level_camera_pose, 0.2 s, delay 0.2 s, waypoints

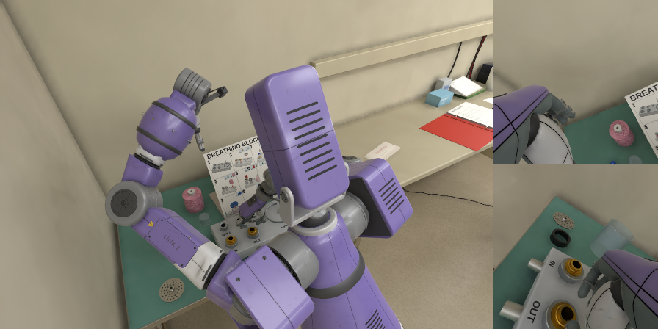R -35 820 678, 2 100 0, -97 2 -26, 19, tips 17 23 107, 17 71 108, 6 43 74, -10 40 66. L -196 430 695, 0 100 0, 65 0 -76, 96, tips 15 12 123, 21 -106 124, 4 -106 125, -13 -107 122. Base. Camera 910, -4 61 79, 100 7 0
R491705420502600500403502474019t500500500i500500500m500500500r500500500 L451607424500600500565500424096t500500500i500500500m500500500r500500500 B500500500

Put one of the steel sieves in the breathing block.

R491705420501600500404501474019t499500500m500500499r499500499 B499500500
